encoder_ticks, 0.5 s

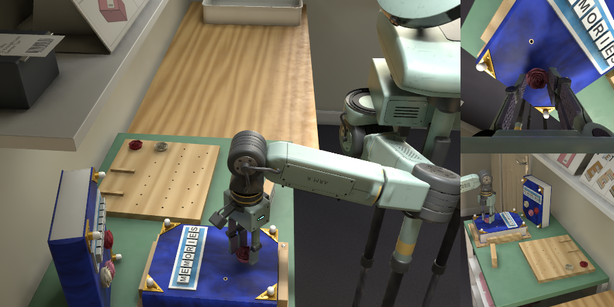R joints -106 105 74 103 72 102 -46, 513 367 107, 0 0 -100, 70 -71 0, 38. Torso joints 599. Base. Camera 473 1080 867, 8 -81 -58, -100 -10 -1
841,3238,2885,3225,2865,3208,1525,38,599,0,0,2048

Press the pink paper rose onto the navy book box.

836,3228,2894,3239,2875,3198,1521,35,599,0,0,2048
